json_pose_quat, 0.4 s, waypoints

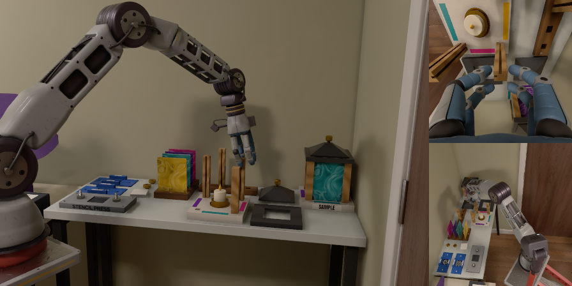R 931 -228 158, 10 -22 -97, 92 40 0, 28, tips 19 -22 146, 18 22 147, -18 20 146, -18 -20 146. Base. Camera -138 -849 470, 80 56 -20, 57 -82 1
{"arm": {"position": [0.931, -0.228, 0.158], "rotation": [0.104, 0.544, 0.830, -0.066], "gripper": 0.028, "thumb": [0.019, -0.022, 0.146], "index": [0.018, 0.022, 0.147], "middle": [-0.018, 0.020, 0.146], "ring": [-0.018, -0.020, 0.146]}, "base": [0.000, 0.000, 0.000]}

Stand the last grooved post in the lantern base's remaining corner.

{"arm": {"position": [0.944, -0.209, 0.202], "gripper": 0.029, "thumb": [0.019, -0.023, 0.147], "index": [0.018, 0.023, 0.147], "middle": [-0.018, 0.023, 0.147], "ring": [-0.018, -0.023, 0.147]}}
